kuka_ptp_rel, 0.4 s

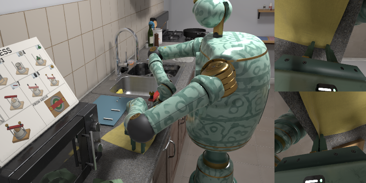R joints 84 18 -118 126 85 -91 72, 274 -66 21, 12 -3 -99, 94 -32 12, 2. L joints 70 39 -97 115 92 -94 1, 357 143 13, 1 0 -100, -95 31 -1, 37. Torso joints 429. Base. Camera 128 1126 726, 20 -90 -39, -98 -21 -4

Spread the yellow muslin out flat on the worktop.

R: GRIP(0.0)
L: PTP_REL {A1 -0.10, A2 0.31, A3 -0.10, A4 0.59, A5 -0.28, A6 0.02, A7 0.35}
L: GRIP(41.9)
